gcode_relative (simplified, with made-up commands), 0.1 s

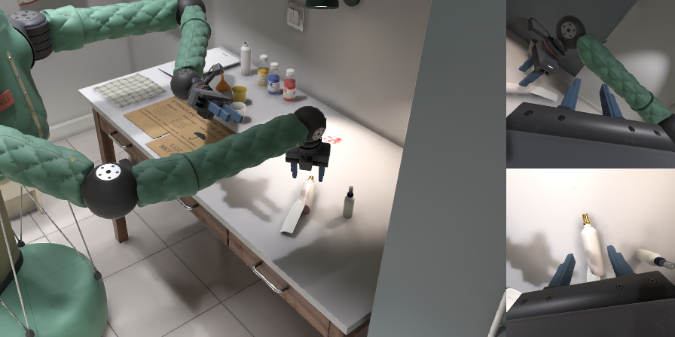R 978 46 92, 2 30 -95, 100 -2 1, 60. L 775 12 267, 78 -62 -4, -54 -71 45, 36. Camera 1090 -1217 1014, -17 80 -58, 98 21 1

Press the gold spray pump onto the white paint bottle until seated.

T1 G91 G1 X0.1 Y-0.8 Z8.0 A0.0 B0.0 C0.0 S71.0
T2 G91 G1 X0.0 Y-0.2 Z0.0
